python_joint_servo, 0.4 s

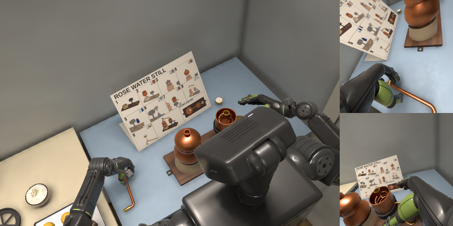R joints -31 41 29 120 90 -45 19, 379 -310 224, 25 79 -56, 96 -26 7, 96, tips 15 -12 123, 21 104 125, 4 106 125, -12 107 121, -28 104 102. L joints 48 49 -69 89 74 -54 -13, 465 214 62, -20 10 -98, -64 74 20, 34, tips 15 -22 124, 24 -71 126, 6 -71 125, -10 -40 66, -21 -39 60. Torso joints 467. Base. Camera -159 243 1274, 54 -23 -81, -49 -87 -9
right.servo_j([-0.539, 0.720, 0.500, 2.097, 1.567, -0.779, 0.340])
right.gripper.move(0.096)
right.move_thumb(0.015, -0.012, 0.123)
right.move_index(0.021, 0.104, 0.125)
right.move_middle(0.004, 0.106, 0.125)
right.move_ring(-0.012, 0.107, 0.121)
right.move_little(-0.028, 0.104, 0.102)
left.servo_j([0.846, 0.849, -1.209, 1.555, 1.292, -0.944, -0.229])
left.gripper.move(0.034)
left.move_thumb(0.015, -0.022, 0.124)
left.move_index(0.024, -0.071, 0.126)
left.move_middle(0.006, -0.071, 0.125)
left.move_ring(-0.010, -0.040, 0.066)
left.move_little(-0.021, -0.039, 0.060)
torso.move(0.467)
base.move(0.000, 0.000, 0.000)

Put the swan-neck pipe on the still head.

right.servo_j([-0.567, 0.700, 0.525, 2.106, 1.561, -0.771, 0.343])
right.move_thumb(0.015, -0.011, 0.123)
right.move_index(0.021, 0.105, 0.125)
right.move_little(-0.028, 0.104, 0.103)
left.servo_j([0.840, 0.801, -1.159, 1.339, 1.676, -1.107, -1.186])
left.move_little(-0.021, -0.039, 0.059)
